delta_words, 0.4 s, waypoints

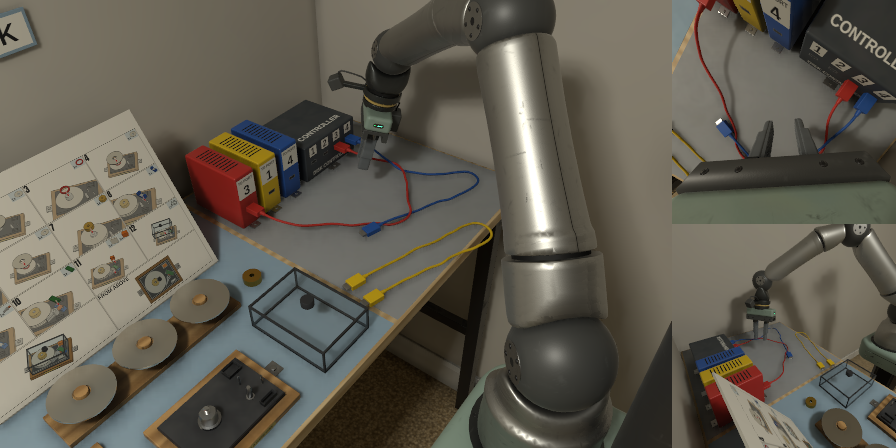R 24 641 970, -25 97 0, 2 0 100, 30. Base. Camera 725, -3 64 77, 100 5 0

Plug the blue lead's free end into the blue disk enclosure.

R right 10 down 10 near 95 ccw 27 tipright 2
